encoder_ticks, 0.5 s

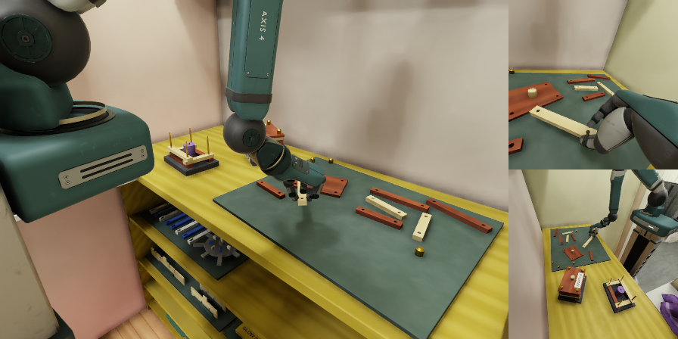R joints 32 48 139 -51 36, 432 -194 80, 36 19 -91, 49 -87 1, 8, tips 15 29 125, 16 58 125, 7 45 63. Torso joints 756. Base. Camera -106 -461 424, 72 55 -42, 60 -80 -1
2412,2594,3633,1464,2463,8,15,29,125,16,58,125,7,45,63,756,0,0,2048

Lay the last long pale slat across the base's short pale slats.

2308,2533,3670,1488,2477,0,16,38,122,17,51,123,7,45,62,756,0,0,2048
